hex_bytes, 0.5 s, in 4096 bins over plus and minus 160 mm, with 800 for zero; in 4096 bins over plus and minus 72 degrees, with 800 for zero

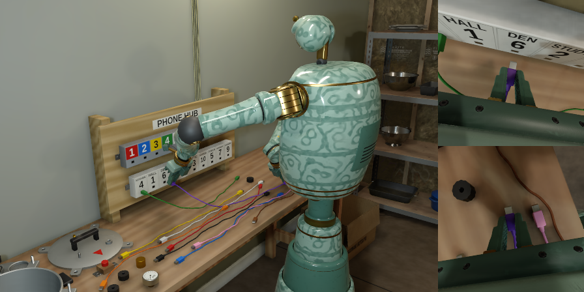R 312 787 1808, 37 87 33, 67 -1 -74, 14. L -212 680 1580, -39 86 32, 65 1 76, 14. Base. Camera 818, -1 32 95, 100 2 0

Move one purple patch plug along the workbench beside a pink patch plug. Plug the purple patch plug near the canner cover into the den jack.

7B880D887800800800FFF800800800800800800FFB800800800
